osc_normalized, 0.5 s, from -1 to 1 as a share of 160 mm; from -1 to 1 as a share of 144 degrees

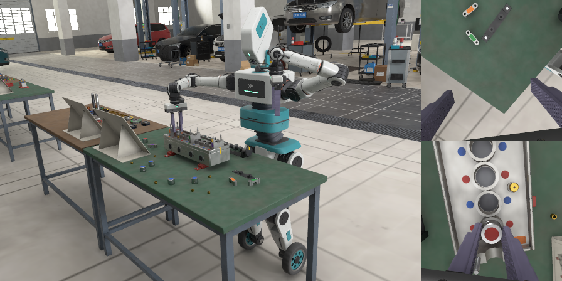R 412 -371 140, 0 0 -100, 96 -27 0, 34. L 330 334 351, 0 0 -100, -71 -71 0, 128. Base. Camera 1667 1447 763, -61 -73 -30, -76 65 -5

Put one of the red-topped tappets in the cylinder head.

[0.000, 0.000, -0.072, 0.000, 0.000, 0.000, 0.63, 0.000, 0.000, 0.000, 0.000, 0.000, 0.000, -1.00, 0.000, 0.000, 0.000]
